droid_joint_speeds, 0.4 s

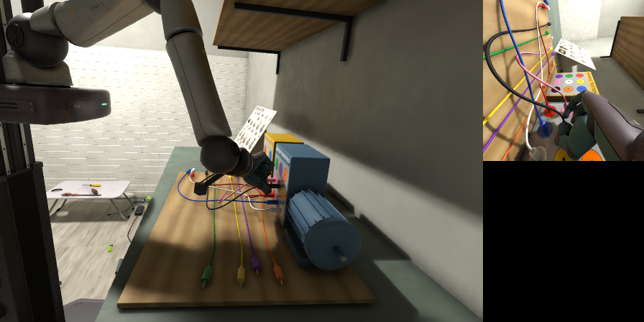R joints 13 73 -10 83 -81 -70 -24, 641 -2 909, 72 23 -65, -12 97 21, 3, tips 19 34 106, 18 60 107, 7 45 68, -10 41 63, -21 39 55. Torso joints 827. Base. Camera 557 -652 1154, 0 97 -26, 100 1 6

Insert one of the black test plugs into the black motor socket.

[0.05, -0.14, -0.04, 0.18, -0.05, -0.07, -0.04, 0.90, -0.001, 0.001, 0.000, 0.000, 0.000, 0.000, -0.002, -0.002, 0.011, 0.000, -0.002, 0.004, -0.001, -0.001, 0.002, 0.000, 0.000, 0.000, 0.000]
